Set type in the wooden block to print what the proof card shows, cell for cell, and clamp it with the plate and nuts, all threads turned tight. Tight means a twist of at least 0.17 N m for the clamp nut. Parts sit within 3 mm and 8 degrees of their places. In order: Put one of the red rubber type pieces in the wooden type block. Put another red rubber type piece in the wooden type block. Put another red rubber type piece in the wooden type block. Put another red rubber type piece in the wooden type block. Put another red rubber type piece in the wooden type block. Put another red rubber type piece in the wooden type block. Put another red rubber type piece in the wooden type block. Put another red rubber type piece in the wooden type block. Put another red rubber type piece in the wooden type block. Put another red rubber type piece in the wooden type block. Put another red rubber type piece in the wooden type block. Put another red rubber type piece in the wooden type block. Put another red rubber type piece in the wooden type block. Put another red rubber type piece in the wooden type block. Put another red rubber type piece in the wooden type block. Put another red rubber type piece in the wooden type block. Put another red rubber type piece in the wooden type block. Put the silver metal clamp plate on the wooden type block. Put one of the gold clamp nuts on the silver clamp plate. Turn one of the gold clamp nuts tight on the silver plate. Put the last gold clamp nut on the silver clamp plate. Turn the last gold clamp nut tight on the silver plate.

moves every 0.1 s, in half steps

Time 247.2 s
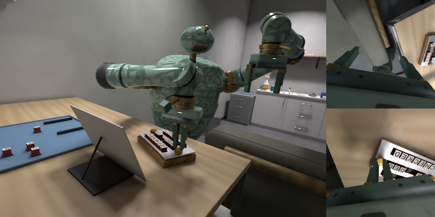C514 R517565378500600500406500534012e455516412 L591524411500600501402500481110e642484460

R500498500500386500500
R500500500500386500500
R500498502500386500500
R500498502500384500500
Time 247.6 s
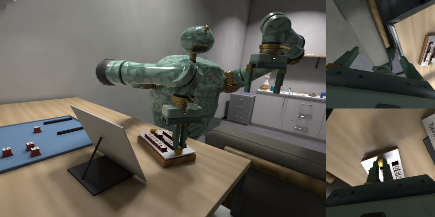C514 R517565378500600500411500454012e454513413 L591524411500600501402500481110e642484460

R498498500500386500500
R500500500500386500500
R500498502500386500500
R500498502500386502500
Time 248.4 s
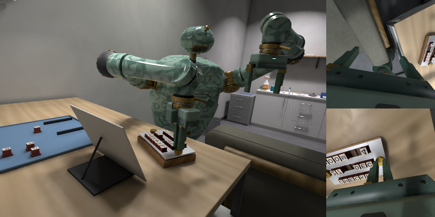C514 R517565378500600500555500417012e455507414 L591524411500600501402500481110e642484460

R498500502500394500500
R500510500500432500500
R500520502500480500500
R500516502500542500500
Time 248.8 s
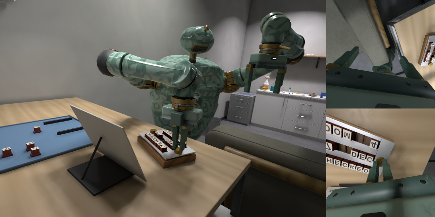C514 R517566378500600500588500453012e455506414 L591524411500600501402500481110e642484460

R500514502500590500500
R500514502500612500500
R500514500500616500500
R500514500500618500500
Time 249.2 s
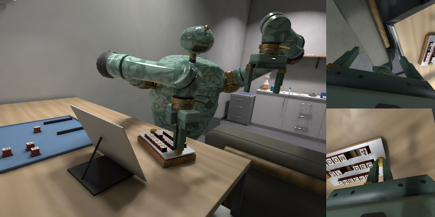C514 R517566378500600500536500407012e455508414 L591524411500600501402500481110e642484460

R500514500498616500500
R500514500498618500500
R500514500498618498500
R500514498498618500500e499532496
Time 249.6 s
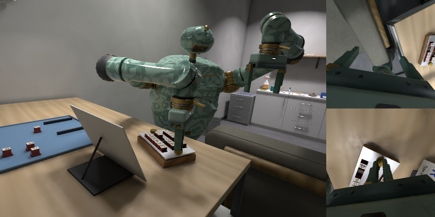C514 R516566378500600500455500411012e454511413 L591524411500600501402500481110e642484460

R500514498500616500500
R500514498500616500500
R500514498498618500500
R500514498498618500500
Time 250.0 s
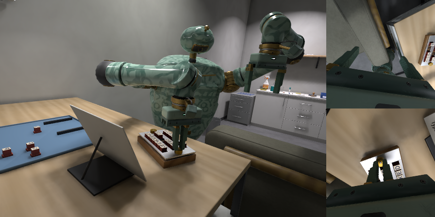C514 R517566379500600500404501473012e454516413 L591524411500600501402500481110e642484460

R500514498500618500500
R498514498500618500500
R498514498500618500500
R498514498500618500500
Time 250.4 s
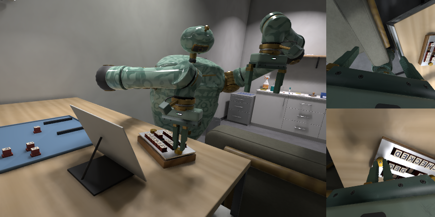C514 R517566378500600500416500554012e454519412 L591524411500600501402500481110e642484460

R498514498500616500500
R498514498500618500500
R500514500500618500500
R502514500500616500500
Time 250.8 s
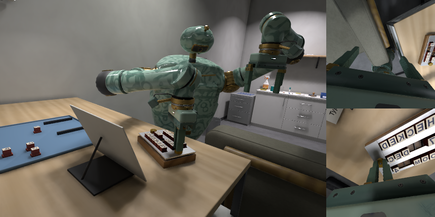C514 R516566378500600500484500599012e455524412 L591524411500600501402500481110e642484460

R502514500500616500500
R502514500500618500500
R502514500500620500500
R502514498500620500500
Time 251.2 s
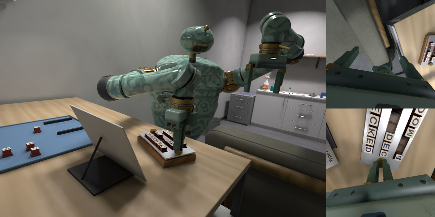C514 R516566378500600500562500579012e456529412 L591524411500600501402500481110e642484460

R502514498500612500500e510540502
R502514498500572500500e510534502
hold
hold
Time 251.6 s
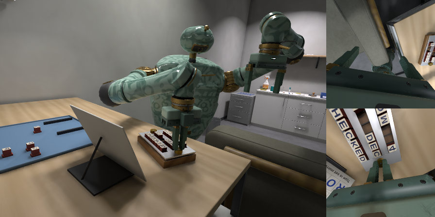C514 R516566378500600500593500538012e457533412 L591524411500600501402500481110e642483460

R500514498500504500500
hold
hold
R501500496
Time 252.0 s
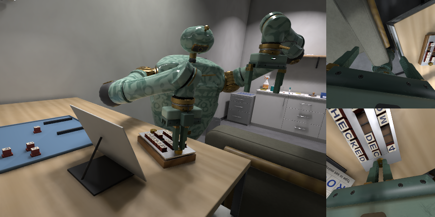C514 R517566378500600500593500537012e457533412 L591524411500600501402500481110e642483460

R501488496500494500500
R500486498500454500500
R500490502500414500518
R500496502500396500500
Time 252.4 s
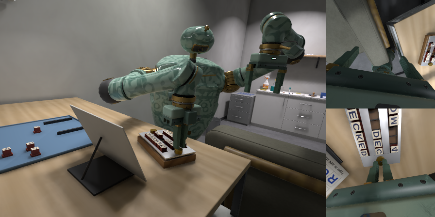C514 R517564378500600500576500565014e457529412 L591524411500600501402500481110e642483460

R500498500500396500500
R500500500500398500500
R500500500500398500500
R500498500500398500500
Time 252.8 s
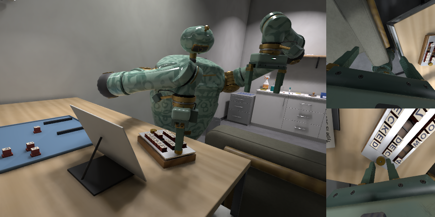C514 R517564378500600500511500599030e456524412 L591524411500600501402500481110e642483460

R498498500500398500500
R498498502500398500500
R500498502500398500500
R500500500500398500500
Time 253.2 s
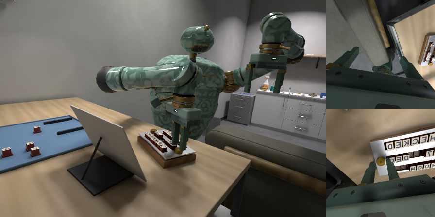C514 R517564378500600500441500581030e455520412 L591524411500600501402500481110e642483460

R500500500500398500500
R500498500500398500500
R500498502500398500500e498490502
R500498502500398500500
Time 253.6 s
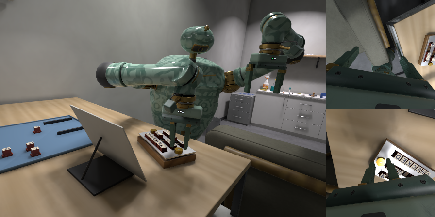C514 R517564378500600500402500519030e455516412 L591524411500600501402500481110e642483460

R500500502500398500500
R500500500500398500500
R500498502500398500500
R500498502500398500500
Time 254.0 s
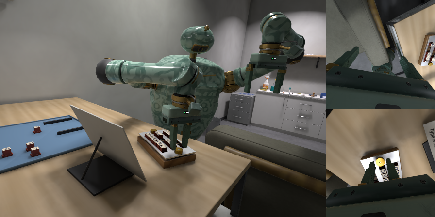C514 R517564378500600500415500447030e454513413 L591524411500600501402500481110e642483460

R500500500500404500500
R500510500500438502500
R500516500
R500514502500498500500
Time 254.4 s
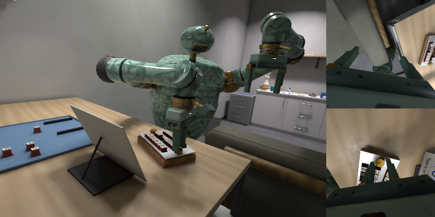C514 R517566378500600500447499415030e455512413 L591524411500600501402500481110e642483460

R500508502
R500502502
hold
R500498502500500500470
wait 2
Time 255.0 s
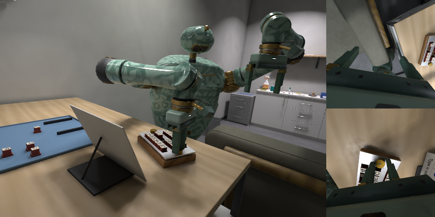C514 R517567378500600500447500415030e455512413 L591524411500600501402500481110e642483460

hold
hold
hold
R500500500500506500500
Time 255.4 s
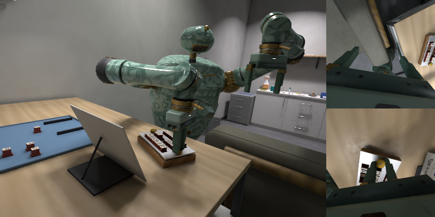C514 R517567378500600500447500415024e455512413 L591524411500600501402500481110e642483460

R500500500500534500500
R500500500500564500500
R498500500498580500500
R498500502498582500500
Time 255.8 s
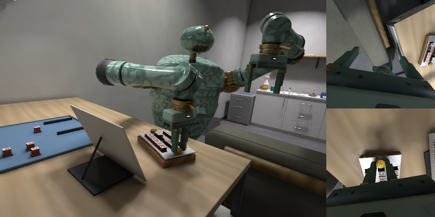C514 R517567378500600500416500446024e455514413 L591524411500600501402500481110e642483460

R500500500500584500500
R500500500500584500500
R500500500500584500500
R500498502500578498500
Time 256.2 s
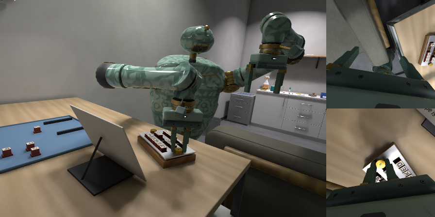C514 R517567378500600500400500503024e455516412 L591524411500600501402500481110e642483460

R500498502500552500500
R500498502498522500500
hold
hold
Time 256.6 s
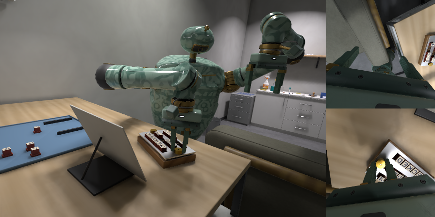C514 R517567378500600500402500519024e454518412 L591524411500600501402500481110e642483460

R500498502500500500510
R500498502500500500505
hold
hold
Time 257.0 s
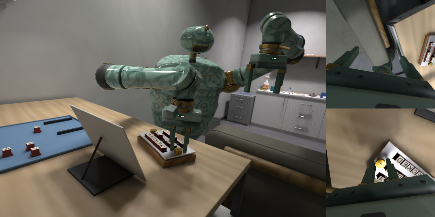C514 R517567378500600500402500519029e454518412 L591524411500600501402500481110e642483460

R500500500500494500500
R500500500502464500500
R500498502502430500500
R500498502500414500500
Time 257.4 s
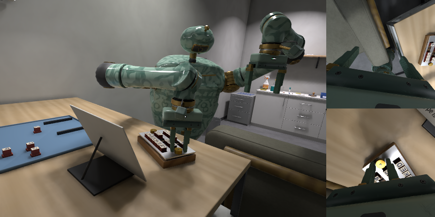C514 R517567378500600500401500485029e455516412 L591524411500600501402500481110e642483460

R500498502500416500500
R500498500500446500500
hold
R500500502
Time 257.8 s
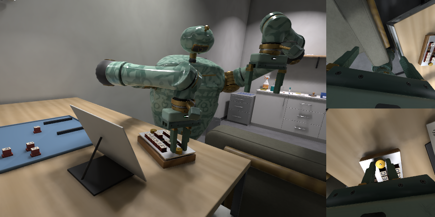C514 R517567378500600500411500455029e455514413 L591524411500600501402500481110e642483460

R500500502500500500471
hold
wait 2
R500498500500504500500
R500498500498524500500
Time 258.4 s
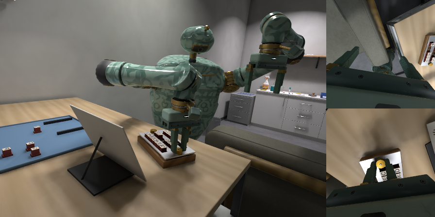C514 R517567378500600500411500455024e455514413 L591524411500600501402500481110e642483460

R500498502498548500500
R500498502500560500500
R500498502500560500500
R500500500500560500500
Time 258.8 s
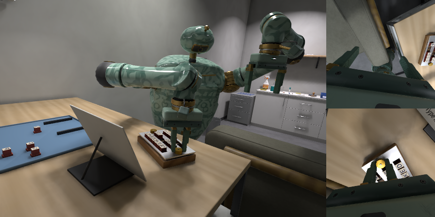C514 R517567378500600500400500491024e454516413 L591524411500600501402500481110e642483460

R500500502500558500500
R500500502500538500500
R500500502500516500500
hold
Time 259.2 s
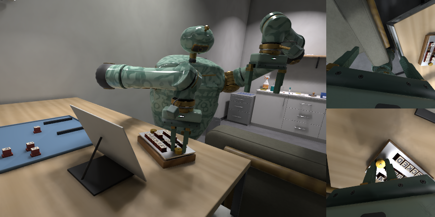C514 R516567378500600500402500518024e454517412 L591524411500600501402500481110e642483460

hold
R500498500500500500510
R500498500500500500505
hold
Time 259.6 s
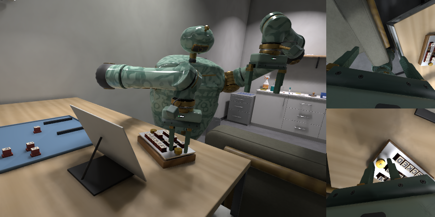C514 R516567378500600500402500518029e455517412 L591524411500600501402500481110e642483460

hold
R502488502
R500468502
R493442505e493476505
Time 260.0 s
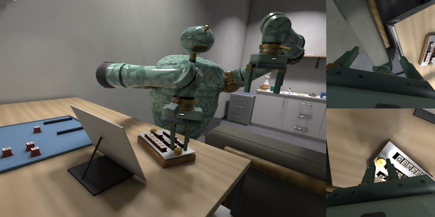C514 R517564378500600500402500518029e455515413 L591524411500600501402500481110e642483460

R482422513500498500500
R461422530500492500540
R433436550500486500540
R411452563500482500540
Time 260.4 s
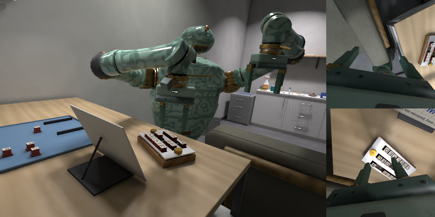C514 R509550384500600500401500513069e447508417 L591524411500600501402500481110e642484460

R402460568500480500540
R402462569502480500530
R404462572502480502500
R404464570502480502500
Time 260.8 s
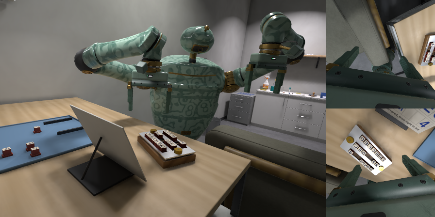C514 R489542398500600499400500498110e427505430 L591524411500600501402500481110e642484460

R406464570502482502500
R420468560502484500500
R440476545502488500500
R461486528504492503500
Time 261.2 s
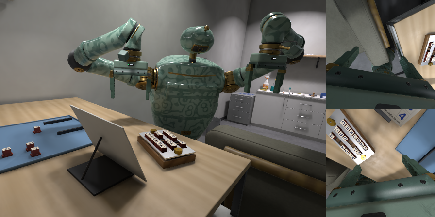C514 R472535411501600499401501487110e415506445 L591524411500600501402500481110e642484460

hold
hold
R500500502500500500500
R500500502
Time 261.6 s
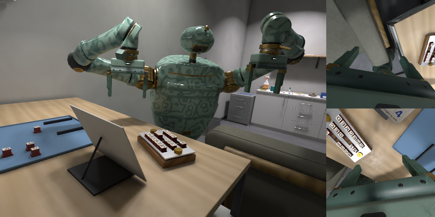C514 R470535412500600500401500485110e414506446 L591524411500600501402500481110e642484460

hold
hold
hold
hold
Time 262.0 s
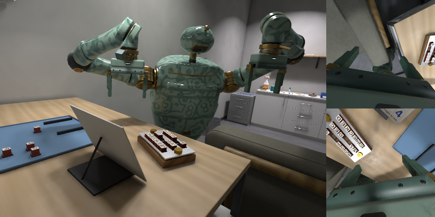C514 R470535412500600500401500485110e414506446 L591524411500600501402500481110e642484460

hold
hold
hold
hold
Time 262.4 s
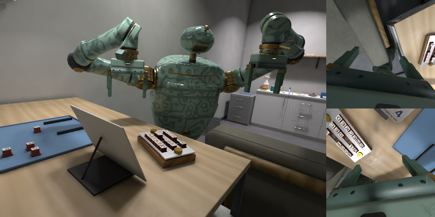C514 R470535412500600500401500485110e414506446 L591524411500600501402500481110e642484460

done
